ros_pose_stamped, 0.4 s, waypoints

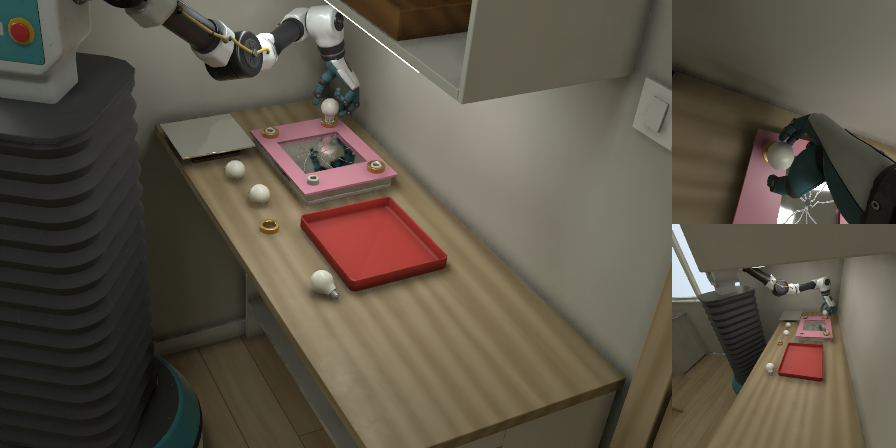R 514 -490 93, -11 36 -93, 26 -89 -38, 55, tips 15 12 124, 24 82 125, 6 82 126, -10 40 66, -21 39 60. Base. Camera -1415 -756 1033, 83 10 -55, 16 -99 6
pose: {position: {x: 0.5135, y: -0.4897, z: 0.0934}, orientation: {x: -0.971, y: -0.138, z: 0.027, w: 0.191}}
gripper: {position: 0.0547}
thumb: {thumb_x: 0.0147, thumb_y: 0.0120, thumb_z: 0.1242}
index: {index_x: 0.0239, index_y: 0.0815, index_z: 0.1254}
middle: {middle_x: 0.0058, middle_y: 0.0819, middle_z: 0.1256}
ring: {ring_x: -0.0098, ring_y: 0.0403, ring_z: 0.0659}
little: {little_x: -0.0213, little_y: 0.0385, little_z: 0.0598}
base: {forward: 0.0000, left: 0.0000, turn_left: 0.000}

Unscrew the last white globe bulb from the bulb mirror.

pose: {position: {x: 0.5142, y: -0.4899, z: 0.0936}, orientation: {x: -0.939, y: 0.285, z: -0.052, w: 0.184}}
gripper: {position: 0.0470}
thumb: {thumb_x: 0.0147, thumb_y: 0.0195, thumb_z: 0.1242}
index: {index_x: 0.0239, index_y: 0.0745, index_z: 0.1254}
middle: {middle_x: 0.0058, middle_y: 0.0744, middle_z: 0.1256}
little: {little_x: -0.0211, little_y: 0.0386, little_z: 0.0600}
